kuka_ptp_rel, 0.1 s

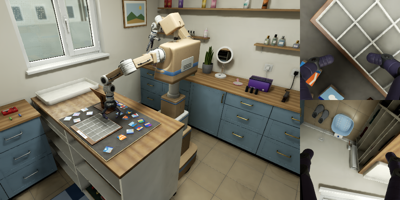R joints 130 17 -97 89 -84 25 51, 439 -134 1247, 27 11 -96, -39 92 0, 126, tips 0 -74 146, 0 74 147. L joints 78 101 -111 90 -65 -8 -51, 104 672 899, -15 14 -98, 65 76 1, 54, tips 0 36 133, 0 -35 134. Torso joints 596. Base. Camera -882 1332 1675, 59 -66 -47, -75 -67 0

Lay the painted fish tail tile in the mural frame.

R: PTP_REL {A1 0.02, A2 0.02, A3 0.02, A4 0.06, A5 -0.01, A6 0.00, A7 0.05}
L: PTP_REL {A1 0.22, A2 -0.29, A3 -0.01, A4 3.71, A5 -1.38, A6 0.77, A7 13.14}
L: GRIP(53.2)
